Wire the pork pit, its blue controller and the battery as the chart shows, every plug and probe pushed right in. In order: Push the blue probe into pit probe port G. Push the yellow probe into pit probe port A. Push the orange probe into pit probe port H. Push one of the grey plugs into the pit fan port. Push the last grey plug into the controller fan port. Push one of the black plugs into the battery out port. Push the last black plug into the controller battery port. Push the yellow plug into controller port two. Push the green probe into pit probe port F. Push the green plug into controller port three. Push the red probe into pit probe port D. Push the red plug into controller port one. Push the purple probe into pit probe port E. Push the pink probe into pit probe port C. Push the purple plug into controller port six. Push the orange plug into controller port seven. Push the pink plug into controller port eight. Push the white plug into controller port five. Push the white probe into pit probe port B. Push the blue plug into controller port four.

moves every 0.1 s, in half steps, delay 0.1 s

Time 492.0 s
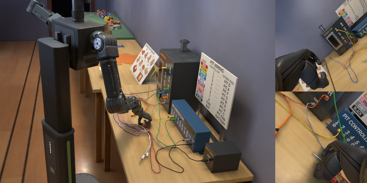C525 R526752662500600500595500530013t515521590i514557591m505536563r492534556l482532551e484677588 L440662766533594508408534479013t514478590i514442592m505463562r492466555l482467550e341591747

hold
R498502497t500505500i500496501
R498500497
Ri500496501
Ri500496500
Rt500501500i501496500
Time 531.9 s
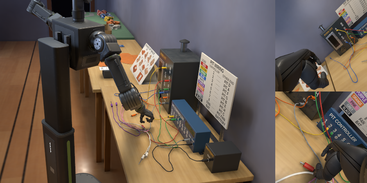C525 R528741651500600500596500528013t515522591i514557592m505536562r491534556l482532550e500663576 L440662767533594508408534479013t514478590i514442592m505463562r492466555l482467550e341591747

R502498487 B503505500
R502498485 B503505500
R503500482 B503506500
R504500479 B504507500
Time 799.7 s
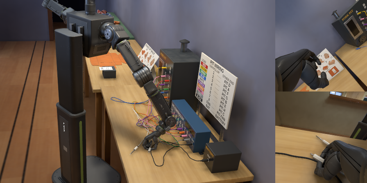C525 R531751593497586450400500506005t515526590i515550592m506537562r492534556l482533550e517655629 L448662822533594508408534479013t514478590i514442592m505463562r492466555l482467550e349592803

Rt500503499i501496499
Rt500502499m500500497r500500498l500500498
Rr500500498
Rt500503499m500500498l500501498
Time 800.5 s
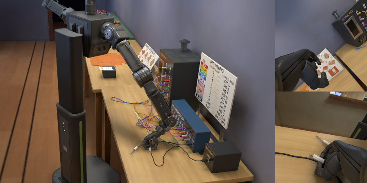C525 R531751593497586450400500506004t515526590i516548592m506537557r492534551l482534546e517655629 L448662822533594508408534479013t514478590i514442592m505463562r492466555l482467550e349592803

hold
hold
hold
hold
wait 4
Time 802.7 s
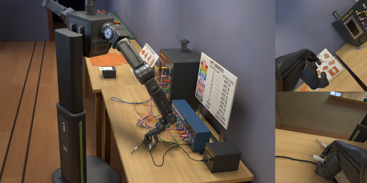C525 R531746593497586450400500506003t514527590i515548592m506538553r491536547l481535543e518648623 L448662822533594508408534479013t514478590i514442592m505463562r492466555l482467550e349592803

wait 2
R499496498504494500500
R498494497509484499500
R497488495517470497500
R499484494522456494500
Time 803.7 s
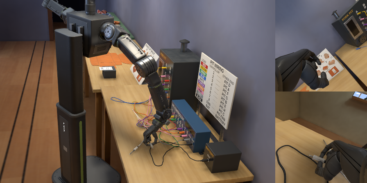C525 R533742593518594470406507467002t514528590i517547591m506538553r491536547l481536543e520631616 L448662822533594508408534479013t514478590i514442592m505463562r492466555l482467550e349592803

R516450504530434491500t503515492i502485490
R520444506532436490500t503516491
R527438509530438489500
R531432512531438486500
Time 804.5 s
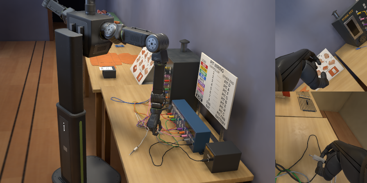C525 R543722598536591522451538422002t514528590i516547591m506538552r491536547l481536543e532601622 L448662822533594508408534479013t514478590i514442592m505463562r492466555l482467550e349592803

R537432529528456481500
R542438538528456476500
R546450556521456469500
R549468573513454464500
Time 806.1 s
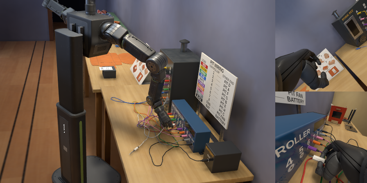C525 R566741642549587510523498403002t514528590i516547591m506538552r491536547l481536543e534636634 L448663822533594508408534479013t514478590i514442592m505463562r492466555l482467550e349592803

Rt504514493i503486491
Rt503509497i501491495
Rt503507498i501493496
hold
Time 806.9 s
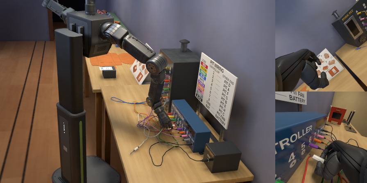C525 R566742642549587508523496403003t515527590i515547591m506538552r491536547l481536543e534638635 L448662822533594508408534479013t514478590i514442592m505463562r492466555l482467550e349592803

R509502499490502506500
R514502501485502509500
R514502501483502510500
R513502502485502509500
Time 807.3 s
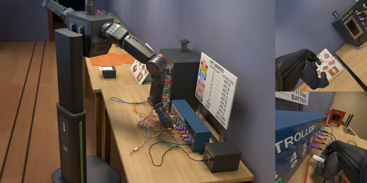C525 R568742642545589502522490403003t515527590i515547591m506538552r491536547l481536543e535639637 L448662822533594508408534479013t514478590i514442592m505463562r492466555l482467550e349592803

R508500502490502506500
R504500500
hold
hold
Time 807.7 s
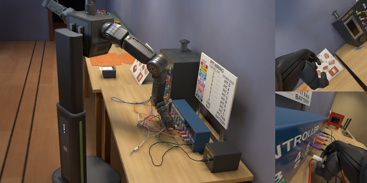C525 R569742642542591497522487403003t515527590i515547591m506538552r491536547l481536543e535640638 L448662822533594508408534479013t514478590i514442592m505463562r492466555l482467550e349592803

hold
R500498500500504500500
R501498502502508499500
R505498504501510497500
R507498503501510497500
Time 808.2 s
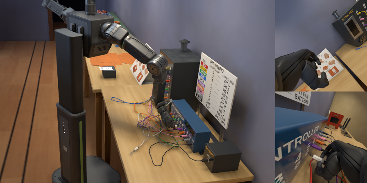C525 R570742642543590496519487403003t515527590i515547591m506538552r491536547l481536543e536640639 L448662822533594508408534479013t514478590i514442592m505463562r492466555l482467550e349592803

R508498502501508497500
R508498502
R507498503
R505498501
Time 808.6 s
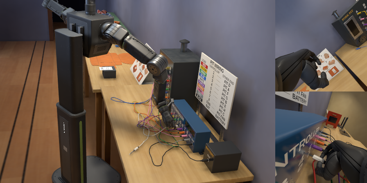C525 R571742643543590495515487402003t515527590i515547591m506538552r491536547l481536543e536640640 L448662822533594508408534479013t514478590i514442592m505463562r492466555l482467550e349592803

hold
R504500500t501510496i502490495
Rt501512495i502489494
Rt502513494i503488493
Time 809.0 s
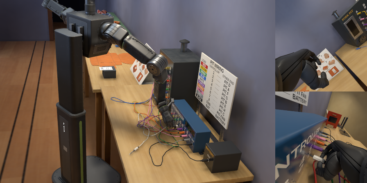C525 R571742643544590495515487402002t514528590i516547591m506538552r491536547l481536543e536640640 L448662822533594508408534479013t514478590i514442592m505463562r492466555l482467550e349592803

R503500501t502515493i502486492
Rt503516491i503485490
R500500500t503517491i503484490
R497500499
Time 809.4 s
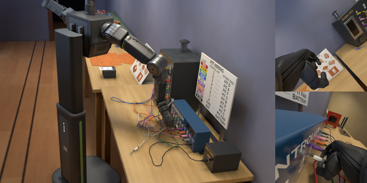C525 R571742643544590495515487402002t514528590i515547591m506538552r491536547l481536543e536640640 L448662822533594508408534479013t514478590i514442592m505463562r492466555l482467550e349592803

R493500497t503516491
R492500498
R489500497t503514492i502486491
R492498498t502509496i501490495
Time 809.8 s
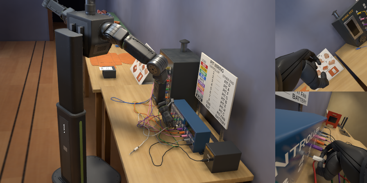C525 R570742643544590495515487402002t513528590i516547592m506538552r491536547l481536543e536640639 L448662822533594508408534479013t514478590i514442592m505463562r492466555l482467550e349592803

Rt502507497i501492496
hold
hold
hold
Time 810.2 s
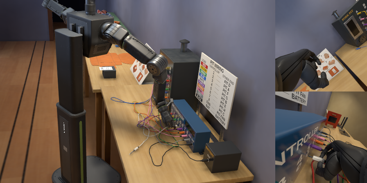C525 R570742643544590495515487402002t513528590i516547592m506538552r491536547l481536543e536640639 L448662822533594508408534479013t514478590i514442592m505463562r492466555l482467550e349592803

R500500500501504497500
R498498501501508495500
R498498501501512490500
R499498503503514489500
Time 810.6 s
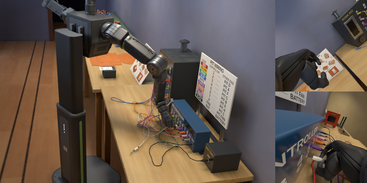C525 R570742643545589494511487401002t513528590i516547592m506538552r491536547l481536543e536641640 L448662822533594508408534479013t514478590i514442592m505463562r492466555l482467550e349592803

R504498502501512490500
R505498501
R507498500501504497500
R507500500
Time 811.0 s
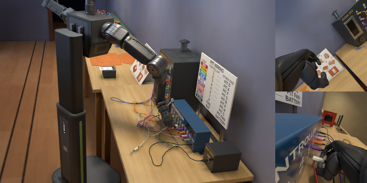C525 R571742643549587492506487401002t513528590i516547592m506538552r491536547l481536543e536642641 L448662822533594508408534479013t514478590i514442592m505463562r492466555l482467550e349592803

hold
hold
hold
R500498500502500499500
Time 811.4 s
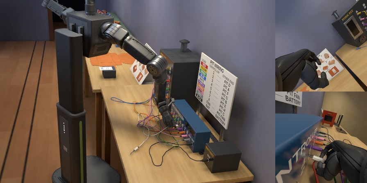C525 R572742643549587492505488401002t513528590i516547592m506538552r491536547l481536543e536642641 L448662822533594508408534479013t514478590i514442592m505463562r492466555l482467550e349592803

R504500500515500502500
R506500499529500506500
R506498499541500510500t502509496i501490495
R505498497547500511500t502511495i501489493
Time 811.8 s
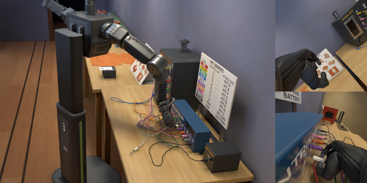C525 R572742644547588502505500400002t513528590i517547592m506538552r491536547l481536543e535639637 L448662822533594507408534479013t514478590i514442592m505463562r492466555l482467550e349592803

R506498499548500510500t503513494i501487492
R506498499544500511500t503514493i501486491
R507498503519500505500t504515492i501485490
R507498503490500499500t504517491i502484489
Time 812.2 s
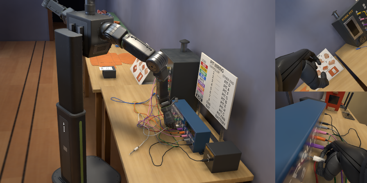C525 R572742644542588523504523403002t512528590i516547592m506538552r491536547l481536543e534633631 L448662822533594508408534479013t514478590i514442592m505463562r492466555l482467550e349592803

R508500502467500492500
R508500502456500489500
R505502501452500490500i503484489
R504500502452500490500
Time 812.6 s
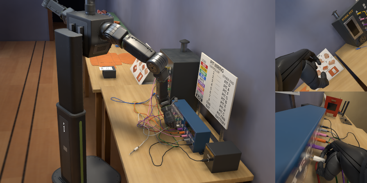C525 R573742643546589505505503400001t512529590i516547592m506538552r491536547l481536543e535638637 L448662822533594508408534479013t514478590i514442592m505463562r492466555l482467550e349592803

R507500503451500488500
R507500503456500489500
R505500501481500495500
R507500500511500503500
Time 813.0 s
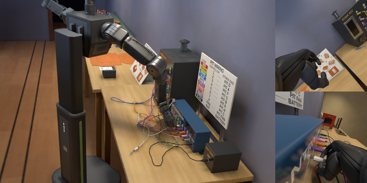C525 R574742643551585484505479402001t511529589i515547591m506538552r491536547l481536543e536645644 L448662822533594508408534479013t514478590i514442592m505463562r492466555l482467550e349592803

R507502500535500507500
R509500499543500509500
R507500500547500511500
R507498500546500510500
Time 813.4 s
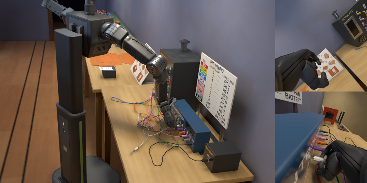C525 R574742643547588502505500400001t511529589i515547591m506538552r491536547l481536543e535639638 L447662822533594508408534479013t514478590i514442592m505463562r492466555l482467550e349592803

R508498502535500507500
hold
hold
hold
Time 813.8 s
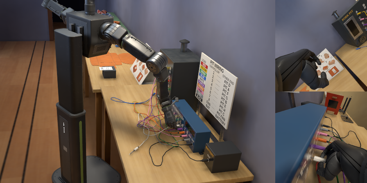C525 R574742644544588515505514401001t511529589i515547591m506538552r491536547l481536543e535635634 L447662822533594508408534479013t514478590i514442592m505463562r492466555l482467550e349592803

hold
R507502503504500502500
R508502502516500504500
R508504502525500506500
R510502501511498503500
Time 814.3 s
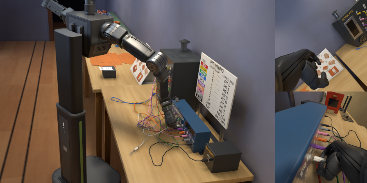C525 R574742644543588519504519402001t511529589i515547591m506538552r491536547l481536543e534634632 L447662822533594508408534479013t514478590i514442592m505463562r492466555l482467550e349592803

R509502504487498498500
R511502503467498492500
R509504504457500491500
R509504504453500489500
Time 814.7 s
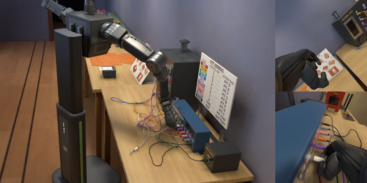C525 R574742644544589513505512401001t511529589i515547591m506538552r491536547l481536543e535637635 L447662822533594508408534479013t514478590i514442592m505463562r492466555l482467550e349592803

R509504504452500490500
R509504504451500488500
R509504504456500489500
R508504502481500495500
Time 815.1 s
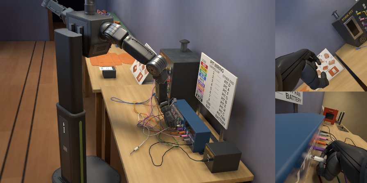C525 R574742643550586490505486401001t511529589i515547591m506538552r491536547l481536543e535645644 L447662822533594508408534479013t514478590i514442592m505463562r492466555l482467550e349592803

R510502501511500503500
R510502501533500508500
R510500501541500510500
R511500503533500508500
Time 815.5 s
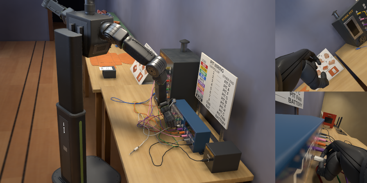C525 R574742643549587493505490401001t511529589i515547591m506538552r491536547l481536543e535641640 L447662822533594508408534479013t514478590i514442592m505463562r492466555l482467550e349592803

hold
hold
hold
R509502504
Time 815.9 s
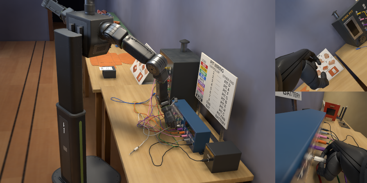C525 R574742644546588503505501400001t510529589i515547591m506538552r491536547l481536543e535639638 L447662822533594508408534479013t514478590i514442592m505463562r492466555l482467550e349592803

hold
R503502501t506514493i503485491m500500501l500499501
R504502502t505507497i501494496m500499504r500500502
Rt504498501i499503500m500498507r500498504l501497504
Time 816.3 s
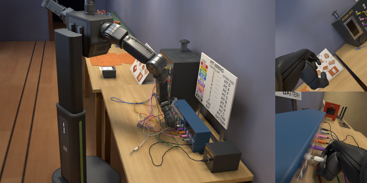C525 R574742644547588503505501400001t511529589i515548591m506537554r491536548l481535543e535639637 L447662822533594508408534479013t514478590i514442592m505463562r492466555l482467550e349592803

R507502503t503495501i499507500m500500505r501498507l501498506
R501500502500494500500t503495502i499506501m499500505
R492500498502484499500t502496501i499505500m499500505r500500504
R482502494502476499500t501499501i500504501r500500503l500500501
